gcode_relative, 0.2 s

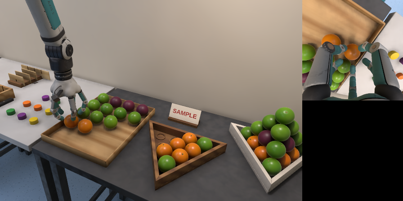R 435 293 921, 0 0 -100, 5 100 0, 57, tips 0 -36 147, 35 -11 147, 22 29 147, -21 30 147, -35 -11 147. Base. Camera 194 -467 1404, 57 66 -49, 77 -64 4

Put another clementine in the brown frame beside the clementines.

G91 G1 X0.7 Y-0.3 Z-14.3 A0.0 B0.0 C0.0 S57.0
